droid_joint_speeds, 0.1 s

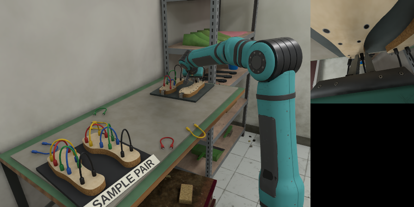R joints 35 8 98 -41 46 64, 646 -533 58, 16 -69 -71, 97 23 -1, 16. Camera 47 670 490, 56 -73 -39, -81 -58 -6

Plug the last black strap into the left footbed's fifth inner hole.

[0.01, -0.01, -0.01, 0.06, 0.04, -0.07, 0.77]
